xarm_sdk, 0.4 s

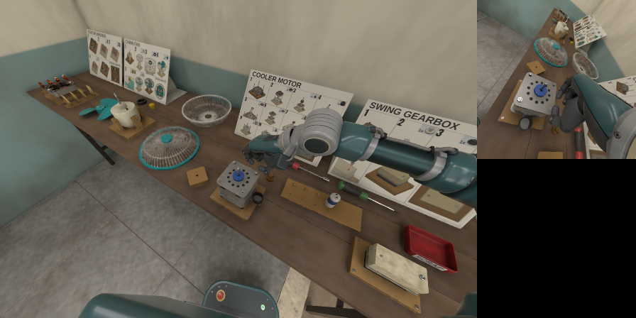R 440 24 167, -4 10 -99, 51 85 7, 7, tips 17 31 106, 18 63 108, 7 42 71, -10 41 63, -22 39 56. Base. Camera 129 12 566, 63 13 -76, 20 -98 0
arm.set_servo_cartesian([439.6, 24.0, 167.3, 175.9, -4.8, 149.3])
arm.set_gripper_position(61)
arm.move_thumb(16.8, 30.7, 106.1)
arm.move_index(18.1, 62.7, 107.6)
arm.move_middle(6.6, 42.5, 70.6)
arm.move_ring(-10.1, 40.7, 62.5)
arm.move_little(-21.9, 38.9, 55.8)
base.move(0.0, 0.0, 0.0)

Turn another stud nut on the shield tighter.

arm.set_servo_cartesian([419.8, 32.8, 173.8, 174.6, 1.4, 191.2])
arm.set_gripper_position(66)
arm.move_thumb(17.1, 30.2, 106.1)
arm.move_index(18.2, 62.6, 107.6)
arm.move_middle(5.8, 43.5, 74.1)
arm.move_ring(-10.1, 40.7, 64.5)
arm.move_little(-20.9, 38.9, 57.8)
base.move(0.0, 0.1, 0.0)
